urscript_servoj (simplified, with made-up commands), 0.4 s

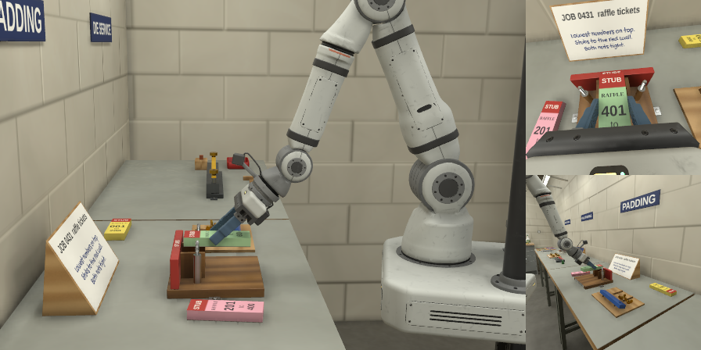R joints -10 17 144 -7 -28 3, 521 97 104, 70 19 -69, 26 -97 0, 50. Torso joints 513. Base. Camera 187 1342 502, 18 -96 -20, -98 -19 1
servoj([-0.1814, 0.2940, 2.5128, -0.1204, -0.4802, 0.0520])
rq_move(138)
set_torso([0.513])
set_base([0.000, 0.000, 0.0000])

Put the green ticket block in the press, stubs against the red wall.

servoj([-0.1818, 0.4277, 2.5084, -0.0969, -0.6091, 0.0250])
rq_move(161)
